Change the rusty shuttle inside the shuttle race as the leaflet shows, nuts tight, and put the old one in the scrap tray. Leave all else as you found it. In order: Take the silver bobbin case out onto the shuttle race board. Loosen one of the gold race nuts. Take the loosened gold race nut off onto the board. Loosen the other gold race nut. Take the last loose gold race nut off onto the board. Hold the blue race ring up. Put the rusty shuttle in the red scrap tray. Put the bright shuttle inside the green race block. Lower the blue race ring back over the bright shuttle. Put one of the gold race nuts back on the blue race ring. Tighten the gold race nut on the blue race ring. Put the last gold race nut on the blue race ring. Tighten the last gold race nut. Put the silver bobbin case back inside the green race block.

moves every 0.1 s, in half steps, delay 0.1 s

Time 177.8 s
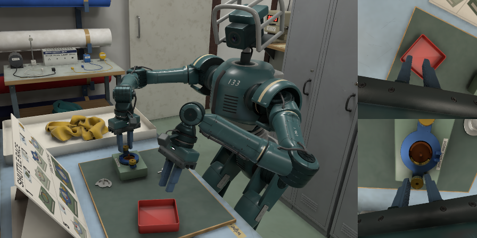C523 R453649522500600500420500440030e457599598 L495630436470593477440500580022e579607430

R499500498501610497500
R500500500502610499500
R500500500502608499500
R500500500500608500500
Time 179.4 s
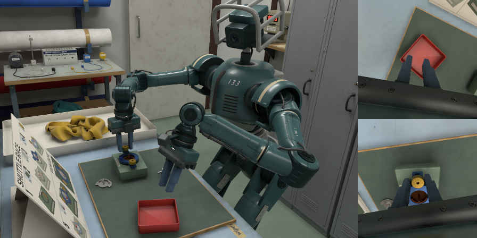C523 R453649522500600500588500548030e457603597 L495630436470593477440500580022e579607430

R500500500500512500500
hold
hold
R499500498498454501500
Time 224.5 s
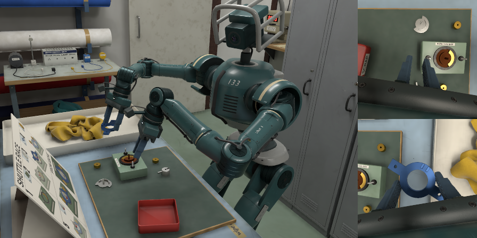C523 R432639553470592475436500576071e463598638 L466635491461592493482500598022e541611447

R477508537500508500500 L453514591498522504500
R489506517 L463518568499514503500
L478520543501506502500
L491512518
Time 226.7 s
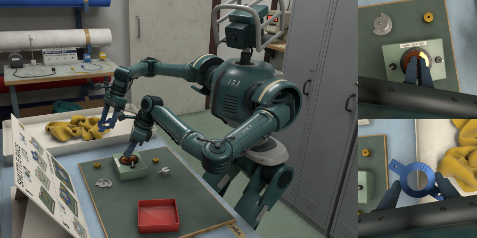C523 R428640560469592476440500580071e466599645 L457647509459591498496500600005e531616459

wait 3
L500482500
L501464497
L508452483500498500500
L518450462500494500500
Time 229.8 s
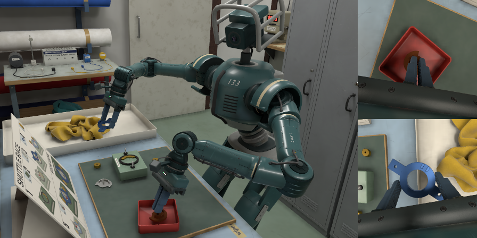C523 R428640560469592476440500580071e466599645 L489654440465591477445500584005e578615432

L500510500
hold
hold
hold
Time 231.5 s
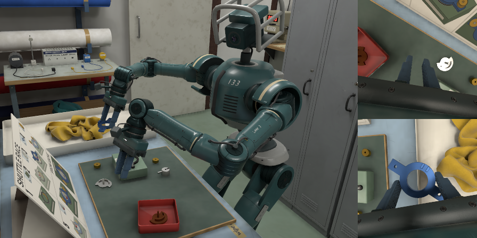C523 R428640560468592476440500580071e466599645 L457640466472592474431500572022e539612449

L421516565500488500500
L429534556500490500500
L454542535500494500500
L479542516501496502500
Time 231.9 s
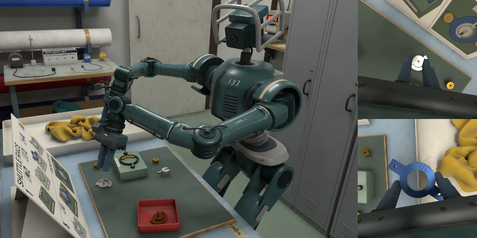C523 R428641560469592476440500580071e466599645 L440645480476593472425501566022e523609467

L495528503
hold
hold
L503518498500504500500
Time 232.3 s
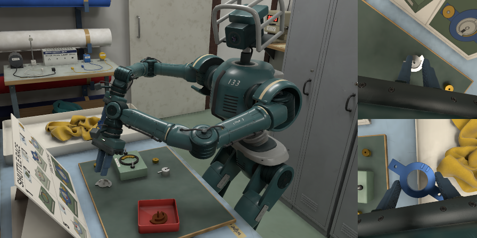C523 R428640560469592476440500580071e466599645 L439649481475593472424500565022e521611470

L506534498
L506536498500502500500
L502526499500502500500
L500514500
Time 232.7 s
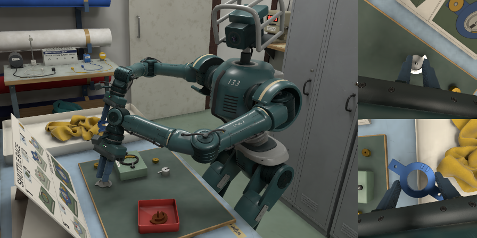C523 R428640560469592476440500580071e466599645 L440656481475593472426500567022e523614469

hold
hold
L500500500500500500478
hold
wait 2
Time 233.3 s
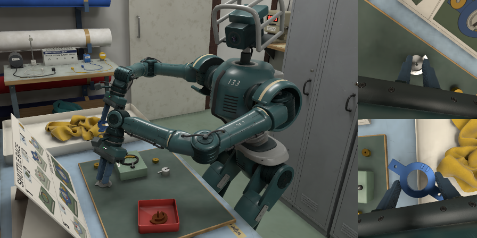C523 R428640560469592476440500580071e466599645 L440657481475593472426500567021e523614469

hold
hold
hold
hold
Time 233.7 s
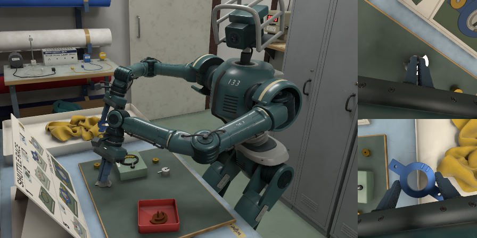C523 R428640560469592476440500580071e466599645 L440657481475593472426500567005e523614469

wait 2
L500482500501504497500
L501464502501514494500
L502450503500540486500
L503446505502566477500
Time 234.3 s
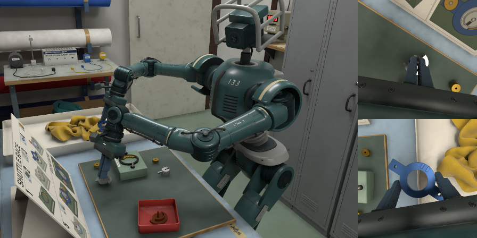C523 R428640560469592476440500580071e466599645 L440652481476594475432502574005e522612469

L507446510505578475500
L511450517506582477500
L515458523506584479500
L520466530508586483500
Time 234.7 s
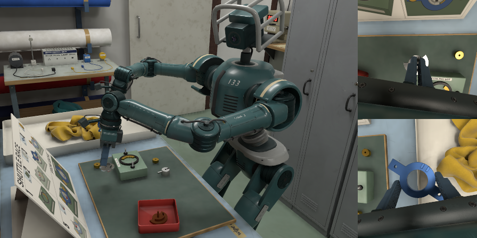C523 R428640560469592476440500580071e466599645 L442640484483598490486507599005e521604468

L523476535510586486500
L525486538511584491500
L526492543514584496500
L527498544515584497500
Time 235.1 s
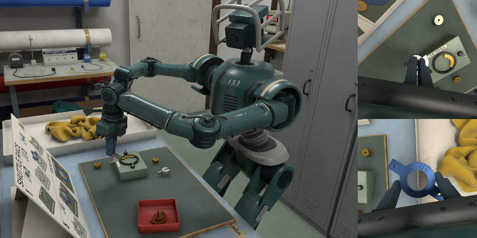C523 R428640560469592476440500580071e466599645 L447636492491599506549499587005e521600467

L527502544517586501500
L527502544519586504500
L528504542522584507500e504524499
L528506542521580510500e504528502
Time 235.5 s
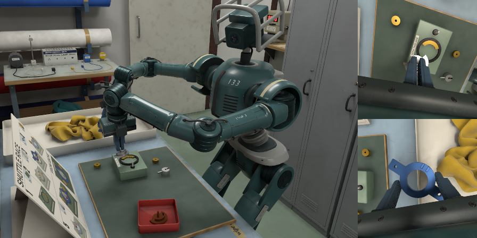C523 R428640560469592476440500580071e466599645 L453636502499597523592492538005e522603467

L528518542522576514500
L523530538519564514500
L514536522513538508500
L506534508
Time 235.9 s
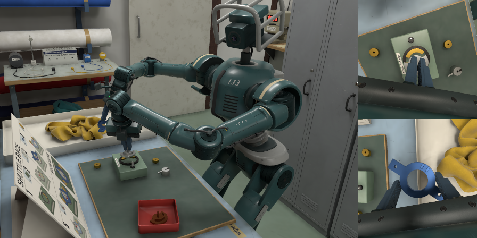C523 R428640560469592476440500580071e466599645 L459641510505593536599499487005e523609466

L500520500500502500500
L499506498
hold
hold
L501500502
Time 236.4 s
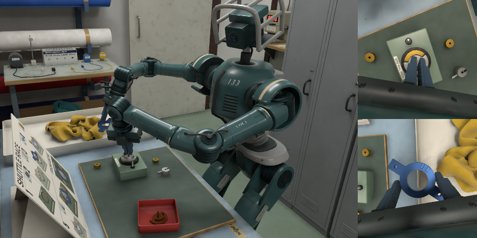C523 R428640560469592476440500580071e466599645 L459645510506593537599500484005e524612466

L501502502
L500508500
L500512500
L502512499
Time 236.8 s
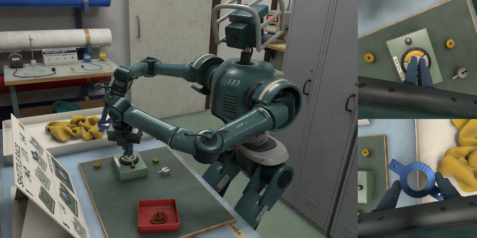C523 R428640560469592476440500580071e466599645 L459646511506593537599500484005e524613466

L502508499
L500504500
hold
hold
hold
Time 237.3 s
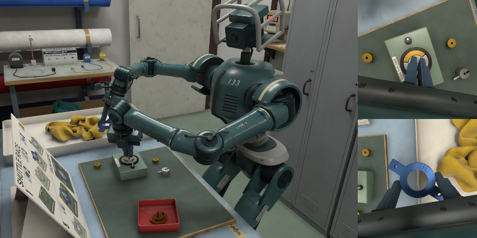C523 R428640560469592476440500580071e466599645 L459648510506593537599500484005e524613466

L500500500500500500517
hold
hold
hold
hold
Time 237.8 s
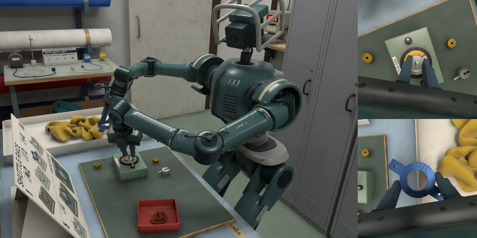C523 R428640560469592476440500580071e466599645 L459648510506593537599500484022e524613466

hold
L500482500
L502462499500498500540
L504440492495484496540
L510426479488464493540e504454478
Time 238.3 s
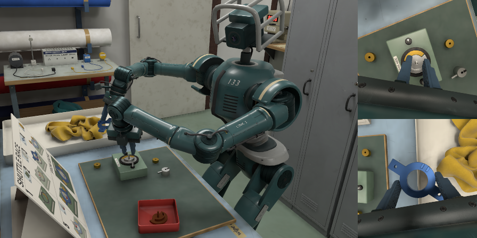C523 R428640560469592476440500580071e466599645 L459644510506593537599500485027e524612466

L523434456483442489534e523452456
R502498496 L535454433481426489500e542448436
R512500482501498502500 L542478419481418489500e553460431
R523500463500494500500 L546494414483416492500
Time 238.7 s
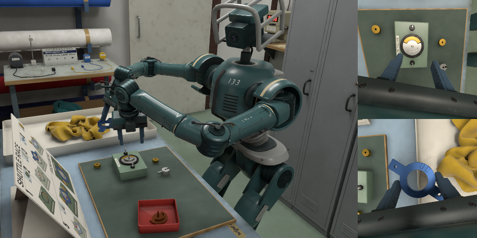C523 R428640560469592476440500580071e466599645 L464630501499596527596494526063e529601457

R538498438502484499500e480498458 L548500413483416497500
R551498418502474499500 L545500412486416500500
R557502409502468499500 L546500414488416503500
R558502406502468499500 L546502414490414507500
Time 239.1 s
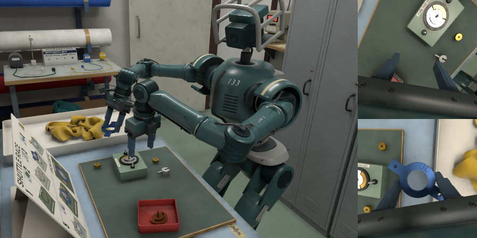C523 R436640547472592473431500572071e462599635 L474629482489599511561498579070e543598443

R558500404500468500500 L545500412493414512500
R560500402497466499500 L545500412494416513500
R558504406497468499500 L546500414497416517500
R553510414498472501500e495502424 L546500414499418520500
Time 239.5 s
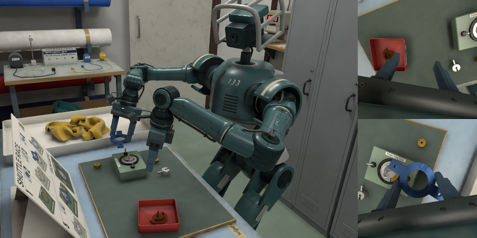C523 R449641525480592468415500553071e457601618 L484629463479598494501506600070e559598434

R540520437498480501500 L545500415500426522500
R523524463497490499500 L542500422501438519500
R510518486497498499500 L532500440501462512500
L521502460502484506500
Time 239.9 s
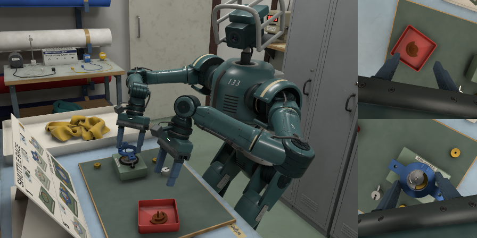C523 R457645511485592464408500539071e457602605 L494629444471594480447502585070e576599430

L510500479
hold
L500500500499500498500
hold
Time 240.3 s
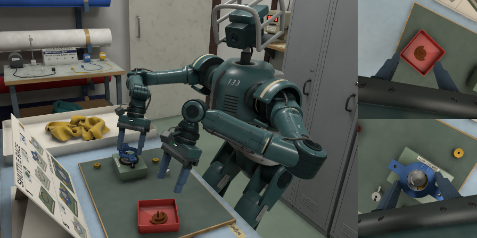C523 R458646511485592464408500539071e457603605 L497629439470593479441499580070e581600429

hold
hold
R500502500500502500500
R500508500
R500512500
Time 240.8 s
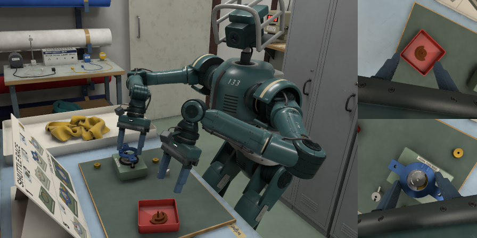C523 R458646511484592464408500540071e457603605 L497629439471593478440500580070e581599429

R500508500
R500504500
hold
hold
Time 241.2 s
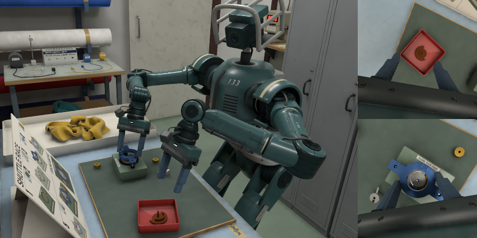C523 R458647511484592464408500540071e457604605 L497629439471593478441500580070e581599429

R500508500
R500516500
R500520500
R500516500
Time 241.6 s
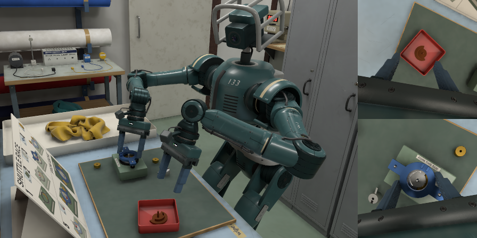C523 R458649511484592464408500540071e457605605 L497629439471593478441500580070e581599429

R500508500
hold
R500502500
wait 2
R500500500
R500500500500500500517
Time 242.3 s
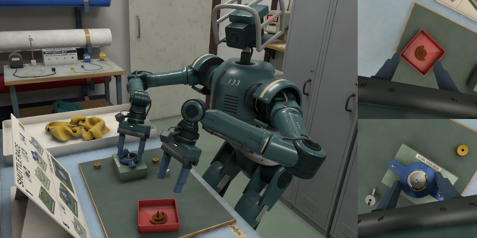C523 R458651511484592464408500540071e457606605 L497629439471593478441500580070e581599429

hold
hold
hold
hold
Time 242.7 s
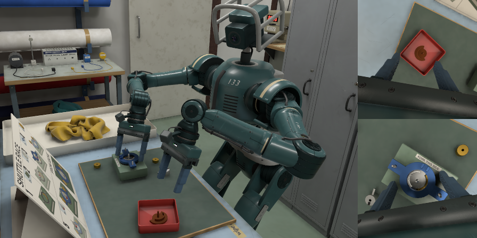C523 R458651511484592464408500540088e457606605 L497629439471593478441500580070e581600429

hold
R500484500
R503468501500498500460
R512458507506490501460
R524456515512478504460
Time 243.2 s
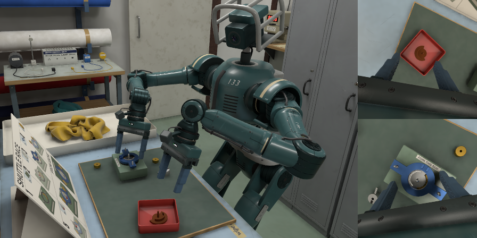C523 R458648511484592464408500539086e457604605 L497629439471593478441500580070e581599429

R547468527523454509460
R565488536531434511468
R573502541534424508500
R570514540535422506500
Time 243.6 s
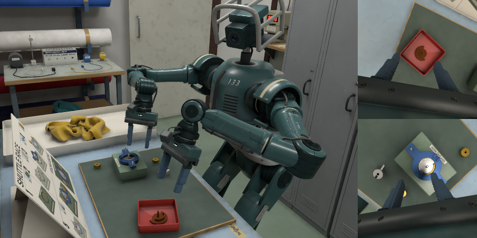C523 R467641516490596474401491507050e456598603 L497629439471593478441500580070e581599429

R557538532532422501500
R542556523529426497500
R523554513521448496500
R509540506509472496500
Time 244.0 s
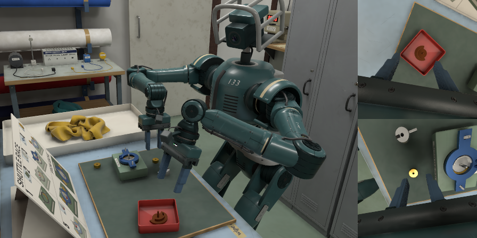C523 R480649523498600495414496449036e457598596 L497629439471593478441500580070e581599429

R503522501503488498500
R500508500
hold
hold
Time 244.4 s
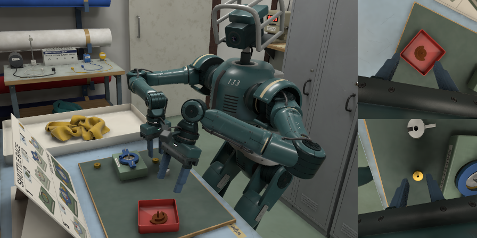C523 R481654524500600500422500438036e457601595 L497629439471593478441500580070e581599429

R500518500
R499534498
R499534498
R499526498
